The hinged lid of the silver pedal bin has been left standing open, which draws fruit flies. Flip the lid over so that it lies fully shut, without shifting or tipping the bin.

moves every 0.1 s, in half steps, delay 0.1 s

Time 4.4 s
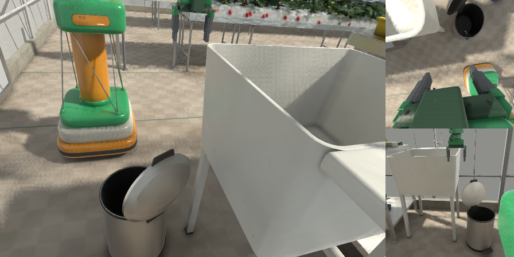C534 R504550445500600501404500472094e466439480

hold
R485506486497508497500
R461514467490520495493
R447524444487528492500
R447532425484532491496
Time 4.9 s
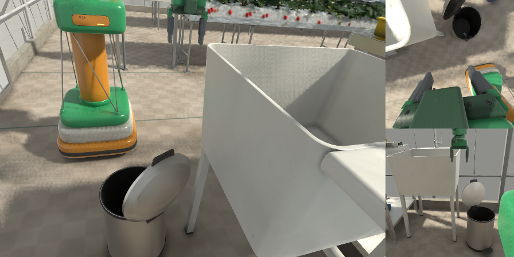C534 R499552440502600496402502481087e463439479

R456534409483532489500
R468536403485532488496
R480538399487532488500
R485542397490532489496
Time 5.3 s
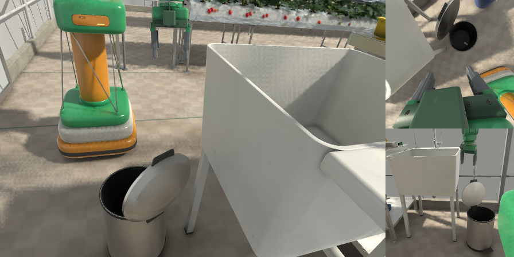C534 R490560420508598484400509505079e456444470

R494542396492532488500
R500542396491532486497
R504546397491532486500
R509546397494530487496
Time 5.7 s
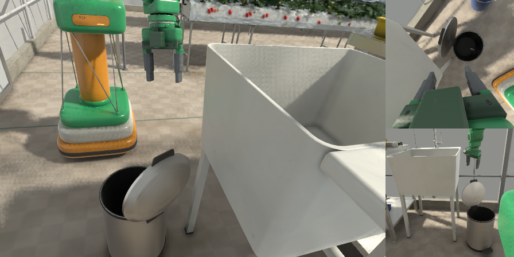C534 R489569398511597477406518528072e453457457

R513550402495530487500
R515550408495530487500
R514556417495530487500
R512558426496528489500
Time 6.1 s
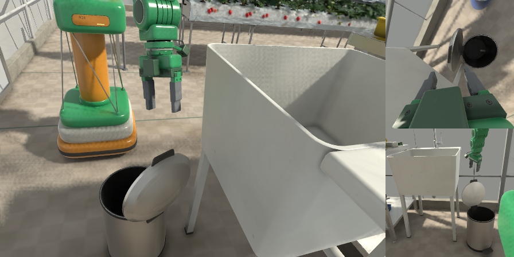C534 R491580378514595472416526548068e451474444

R513560438498528488500
R510562456500528487500
R505552473500526489500
R501532491500516494500
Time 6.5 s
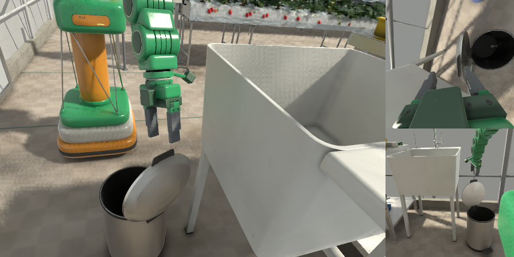C534 R493593366515594470430532564068e451494436

R504506499
hold
hold
hold
hold
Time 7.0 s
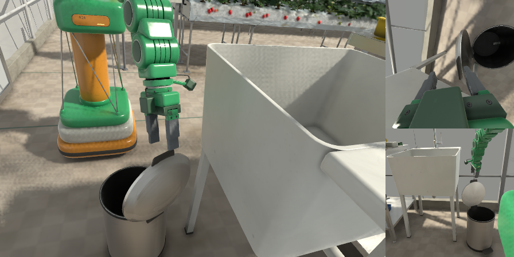C534 R493596366515594469434533567068e452498436

R501498497
hold
R500498500
hold
hold
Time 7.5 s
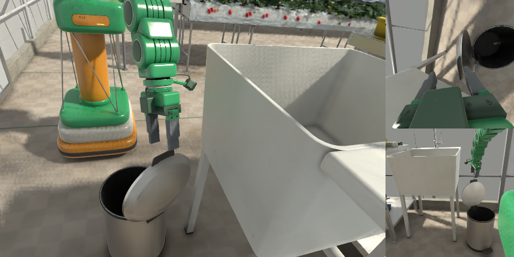C534 R494595365515594468434534567068e452498436

R500522500
R499548503
R496564506
R496568506
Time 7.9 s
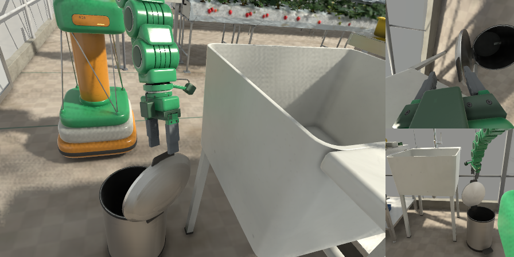C534 R494600365515594468434533567068e452502436

R494564506
R493556509497500499489
R483538519494500496500
R473518531494500494485
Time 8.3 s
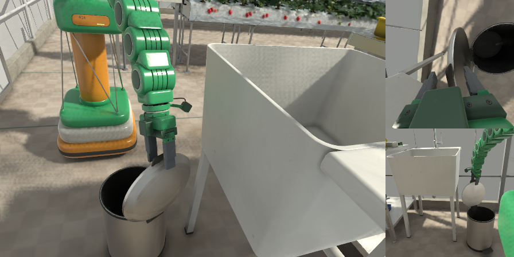C534 R492614367516593468434534567060e452513436

R468500536490500491500e474454509
R463498540489500491493e470454512
R454502545489500491500
R453504546488500489500
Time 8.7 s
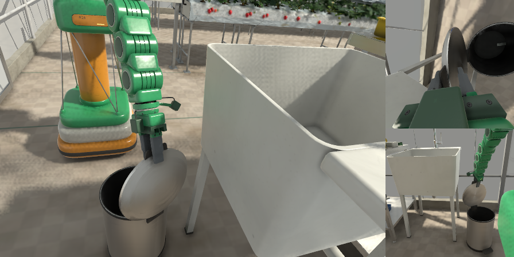C534 R485616374521590461436542564038e447505438

R448514552487500488500
R448518556487502488504
R441532563488502489500
R439544561488500489522
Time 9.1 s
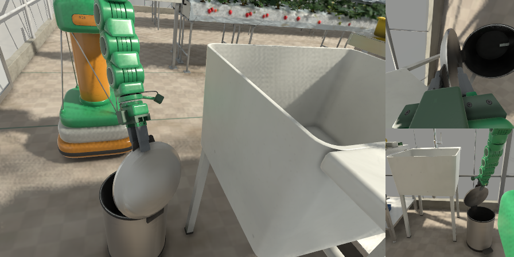C534 R474618386529583452441555560041e440500443

R440554559490500491500
R444560558491500493528
R451570553491500493500
R455580547494500494517
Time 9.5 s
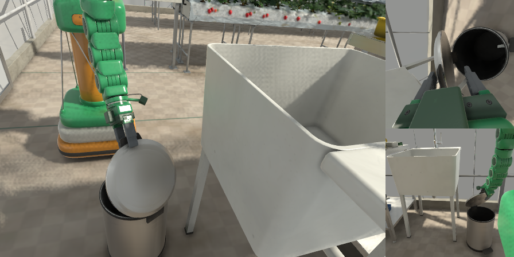C534 R461628399534576445446564555077e432510445

R463582538496502495500
R469580532
R475576526497500499500
R481568519
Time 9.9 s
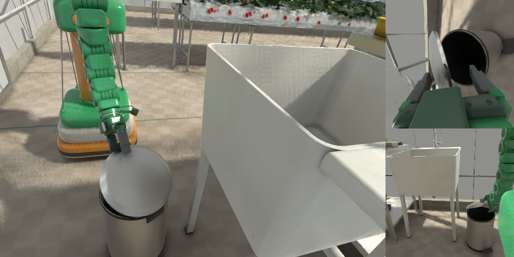C534 R453646408537573442449568553094e426529446

R486562515
R491554510
R493546509
R489542512
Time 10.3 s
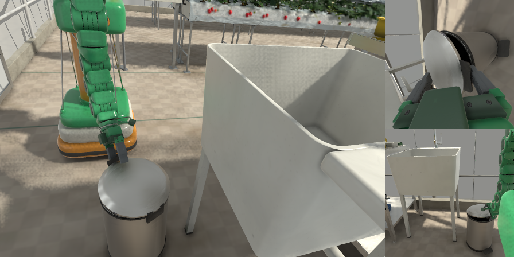C534 R450659411537572441449568552094e425543448

R489532512
R488524513
R491516510
hold
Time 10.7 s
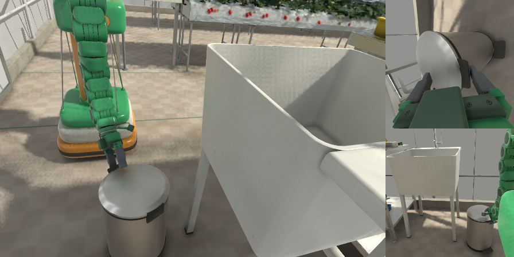C534 R448667413537572442449568552094e423551449

R499502503
hold
hold
hold
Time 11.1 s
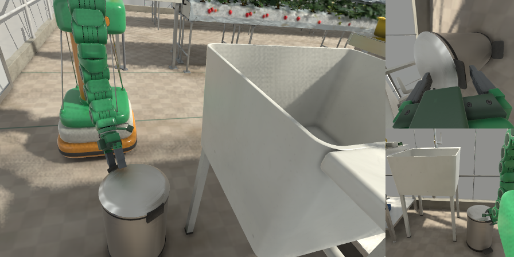C534 R447668414537572442449568552094e423552449

hold
R498500501
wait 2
R488482513
R476462523503500501500
R475450526511498509500
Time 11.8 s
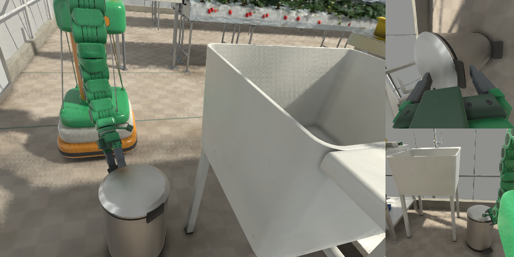C534 R446667415537572442449568552094e422550449

R481444519520496514500
R486444513526496519500
R489444510527498518500
R491440511522498516500
